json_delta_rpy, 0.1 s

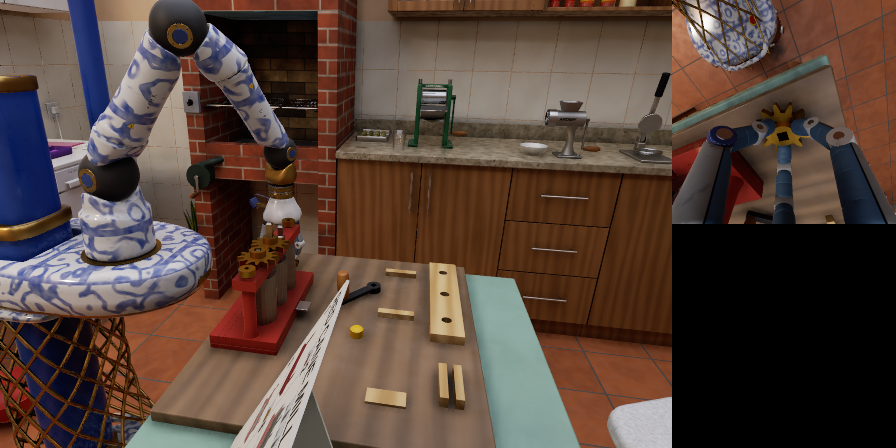R 372 165 45, 0 0 -100, 80 60 0, 22, tips 0 -19 146, 15 9 146, -18 11 146. Base. Camera 688 -783 496, -18 92 -35, 98 20 1

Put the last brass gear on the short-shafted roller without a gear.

{"arm": {"position": {"x": 0.0, "y": 0.1, "z": 0.8}, "grip": 0.05, "thumb": {"thumb_x": 0.0, "thumb_y": -2.3, "thumb_z": 1.8}, "index": {"index_x": 2.7, "index_y": 1.6, "index_z": 1.8}, "middle": {"middle_x": -2.8, "middle_y": 1.6, "middle_z": 1.9}}}
